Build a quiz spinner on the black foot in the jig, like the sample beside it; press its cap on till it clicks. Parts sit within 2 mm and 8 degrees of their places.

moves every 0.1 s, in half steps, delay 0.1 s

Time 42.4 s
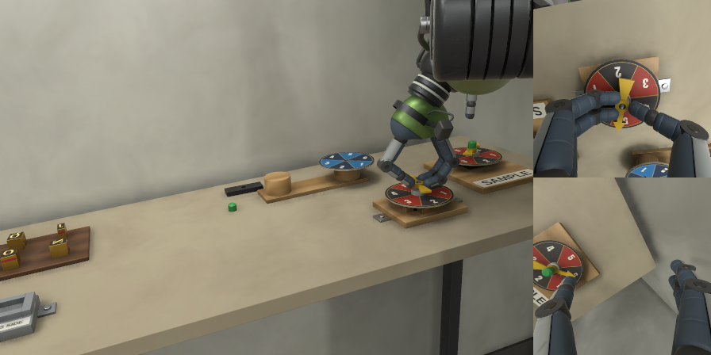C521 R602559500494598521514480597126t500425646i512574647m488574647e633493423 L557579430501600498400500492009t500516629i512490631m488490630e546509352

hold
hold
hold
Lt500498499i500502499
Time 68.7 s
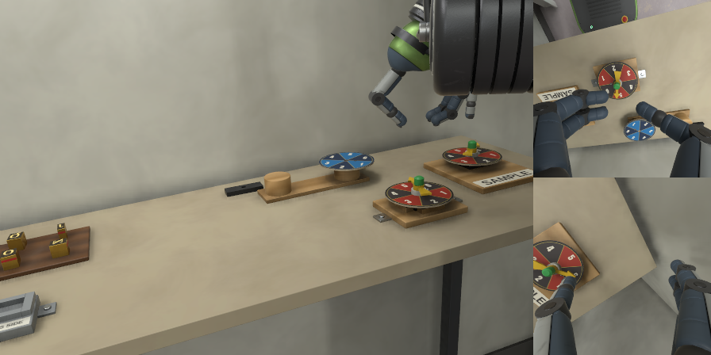C521 R602559500494598521514480597126t500425646i512574647m488574647e633493423 L553550424501600507400501498034t500526630i512475631m488475631e542509340

done
